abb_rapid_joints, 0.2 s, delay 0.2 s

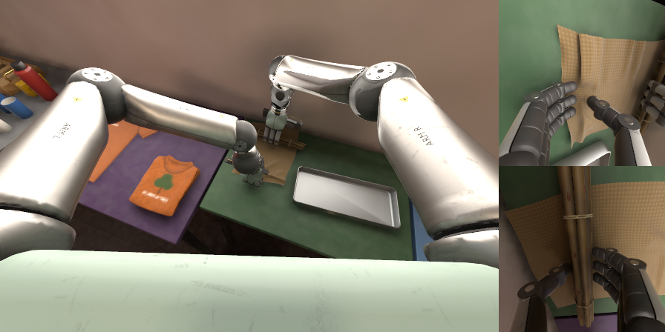R joints 88 3 -118 47 -66 17 -20, 662 -88 33, 1 1 -100, -93 37 -1, 30, tips 0 -25 145, 23 23 147, 0 23 147, -23 23 147. L joints 85 14 -113 107 -59 -33 -23, 490 -16 23, 37 -14 -92, 86 -33 40, 15, tips 0 17 145, 23 -16 147, 0 -16 147, -23 -16 147. Torso joints 747. Base. Camera 125 2 659, 53 1 -85, 3 -100 0
T_ROB_R: MoveAbsJ [88.3,2.8,-118.5,47.0,-66.4,17.4,-20.0], vmax, fine, tool0;
T_ROB_R: g_MoveTo 30.1;
T_ROB_R: Set_thumb [0.0,-24.7,145.0];
T_ROB_R: Set_index [23.0,23.4,146.6];
T_ROB_R: Set_middle [0.0,23.1,146.8];
T_ROB_R: Set_ring [-23.0,22.9,146.5];
T_ROB_L: MoveAbsJ [85.2,13.8,-112.6,106.7,-59.2,-33.2,-23.0], vmax, fine, tool0;
T_ROB_L: g_MoveTo 14.7;
T_ROB_L: Set_thumb [0.0,16.9,144.7];
T_ROB_L: Set_index [23.0,-15.8,146.5];
T_ROB_L: Set_middle [0.0,-15.5,146.6];
T_ROB_L: Set_ring [-23.0,-15.5,146.7];
Set_torso [747.2];
Set_base [0.0,0.0,0.0];

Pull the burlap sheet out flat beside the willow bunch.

T_ROB_R: MoveAbsJ [92.4,6.2,-117.3,57.5,-67.2,15.8,-14.3], vmax, fine, tool0;
T_ROB_R: g_MoveTo 15.4;
T_ROB_R: Set_thumb [0.0,-4.2,137.5];
T_ROB_R: Set_index [23.0,12.4,143.8];
T_ROB_R: Set_middle [0.0,12.0,144.0];
T_ROB_R: Set_ring [-23.0,12.0,143.7];
T_ROB_L: MoveAbsJ [84.9,14.9,-113.1,111.5,-60.9,-35.9,-19.4], vmax, fine, tool0;
T_ROB_L: g_MoveTo 19.0;
T_ROB_L: Set_thumb [0.0,17.2,144.9];
T_ROB_L: Set_index [23.0,-18.9,147.9];
T_ROB_L: Set_middle [0.0,-19.5,148.1];
T_ROB_L: Set_ring [-23.0,-16.9,147.1];
Set_torso [745.1];
